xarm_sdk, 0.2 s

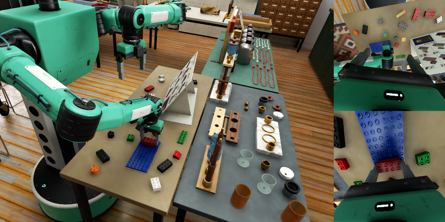R 513 -6 748, 0 -1 -100, -99 -10 0, 62. L 412 17 1073, 0 0 -100, 25 97 0, 110. Base. Camera 824 -684 1475, -27 76 -59, 92 38 8
right.set_servo_cartesian([513.1, -6.4, 748.0, 179.9, -0.5, -84.2])
right.set_gripper_position(482)
left.set_servo_cartesian([411.6, 17.1, 1072.7, -179.8, -0.1, 165.5])
left.set_gripper_position(850)
base.move(0.0, 0.0, 0.0)

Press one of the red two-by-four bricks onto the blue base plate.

right.set_servo_cartesian([512.6, -6.7, 737.3, 179.9, -0.4, -84.2])
right.set_gripper_position(407)
left.set_servo_cartesian([411.6, 17.1, 1072.7, -179.9, -0.1, 165.5])
base.move(0.0, -0.1, 0.0)
